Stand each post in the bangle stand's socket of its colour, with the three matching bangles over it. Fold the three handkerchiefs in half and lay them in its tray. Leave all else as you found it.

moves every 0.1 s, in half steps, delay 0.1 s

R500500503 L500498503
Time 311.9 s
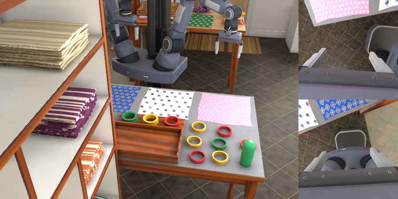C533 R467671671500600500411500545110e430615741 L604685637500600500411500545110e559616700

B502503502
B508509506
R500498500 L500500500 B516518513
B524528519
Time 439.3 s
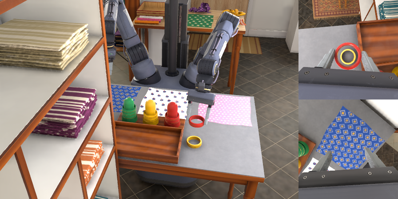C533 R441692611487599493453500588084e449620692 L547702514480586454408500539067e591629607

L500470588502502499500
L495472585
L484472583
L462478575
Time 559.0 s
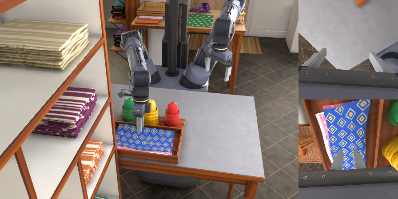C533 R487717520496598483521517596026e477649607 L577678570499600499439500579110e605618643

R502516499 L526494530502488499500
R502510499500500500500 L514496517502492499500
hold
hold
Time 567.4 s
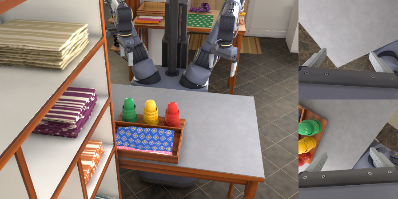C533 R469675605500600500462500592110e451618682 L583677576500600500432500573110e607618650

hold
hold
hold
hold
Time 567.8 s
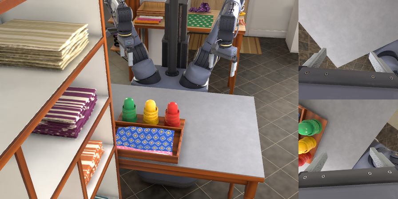C533 R469675605500600500462500592110e451618682 L583677576500600500432500573110e607618650

done
